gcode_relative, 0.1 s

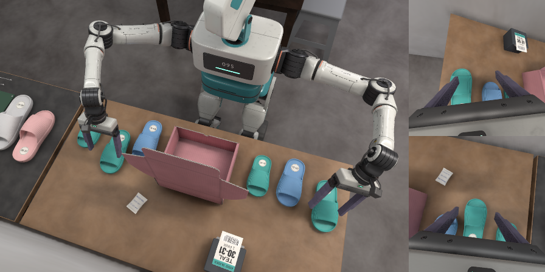R 580 -359 110, 34 2 -94, 7 -100 0, 109. L 533 479 139, 48 -25 -84, 18 -91 37, 111. Base. Camera 870 191 1178, -40 -17 -90, -33 94 -3

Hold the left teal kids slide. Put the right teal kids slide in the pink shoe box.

T2 G91 G1 X-3.4 Y8.4 Z-7.4 A5.2 B2.2 C-1.2 S111.0
